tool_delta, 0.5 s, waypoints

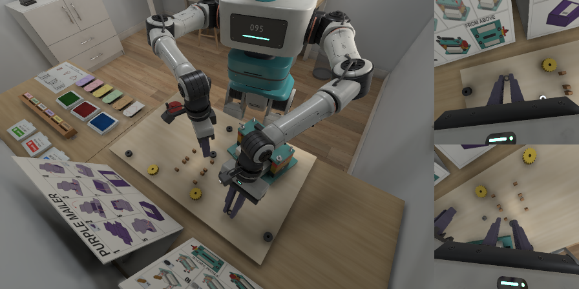R -72 557 389, 0 100 -2, -31 1 95, 34. L 8 624 197, -25 93 -28, -74 0 67, 16. Base. Camera 681, -4 81 59, 100 5 0

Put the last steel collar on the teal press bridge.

R483450511509509432500 L453486389486495534484 B500500500
